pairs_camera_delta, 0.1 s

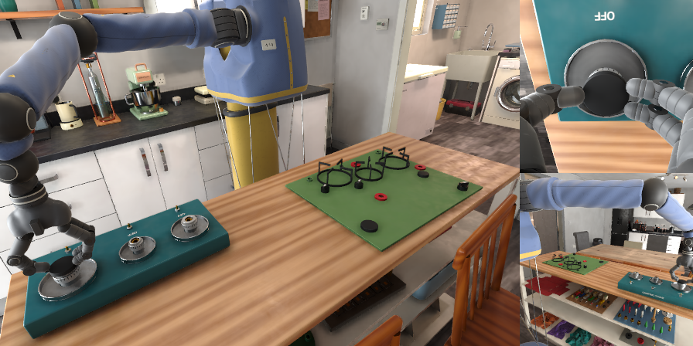R -469 216 683, 5 88 47, 88 -25 40, 46, tips 0 -37 161, 15 31 161, -15 33 161. Base. Camera 584, -7 -88 -47

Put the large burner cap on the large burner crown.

position x=+0 y=+4 z=+2 grip=-15 thumb thumb_x=+0 thumb_y=+7 thumb_z=-2 index index_x=+0 index_y=-4 index_z=-2 middle middle_x=+0 middle_y=-5 middle_z=-3 | base forward=+0 left=+0 turn_left=+0.0
